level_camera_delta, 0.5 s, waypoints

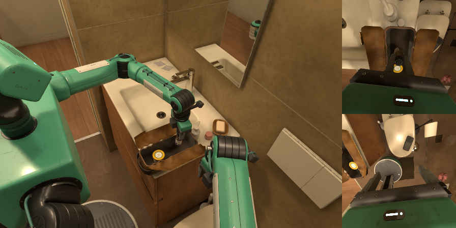R 151 639 294, 0 100 0, 49 0 -87, 110. L 70 770 610, 3 100 3, 37 2 -93, 23. Camera 910, 3 72 69, 100 -4 0

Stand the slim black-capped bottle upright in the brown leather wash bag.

R500500500 L500561500499500499478
